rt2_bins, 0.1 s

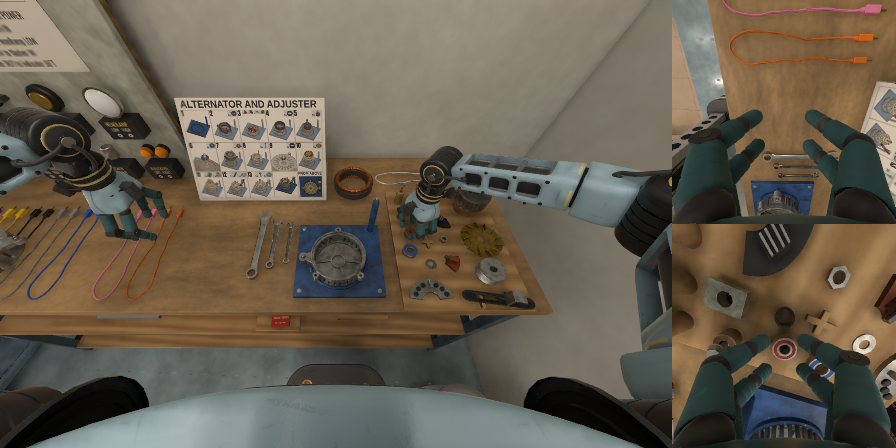R 501 -216 34, 0 1 -100, -92 -39 0, 27, tips 19 -22 131, 19 21 131, -19 22 131, -19 -22 131. L 425 417 158, 0 0 -100, 100 1 0, 44, tips 19 30 131, 19 -30 131, -19 -30 131, -19 30 131. Base. Head 0 54. Camera 126 1 579, 58 0 -81, 0 -100 0

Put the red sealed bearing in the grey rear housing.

0 128 129 125 128 128 128 193 128 128 128 128 128 128 128 128 128 128 128 128 128 128 128 128 128 128 156 128 128 128 128 128 128 128 128 128 128 128 128 128 128 128 128 128
